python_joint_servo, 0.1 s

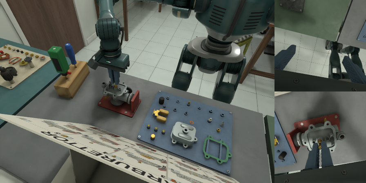R joints 103 65 -106 97 -85 85 -149, 462 -365 128, 0 0 -100, 0 -100 0, 7. L joints 141 78 -110 115 -67 113 -140, 331 366 308, 0 0 -100, 0 -100 0, 110. Torso joints 362. Base. Camera 861 -113 563, -63 -25 -73, -37 93 0
right.servo_j([1.799, 1.137, -1.849, 1.694, -1.482, 1.489, -2.606])
right.gripper.move(0.007)
left.servo_j([2.460, 1.353, -1.917, 2.001, -1.169, 1.965, -2.444])
left.gripper.move(0.110)
torso.move(0.362)
base.move(0.000, 0.000, 0.000)

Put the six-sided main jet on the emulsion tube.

right.servo_j([1.794, 1.138, -1.850, 1.700, -1.490, 1.478, -2.609])
right.gripper.move(0.000)
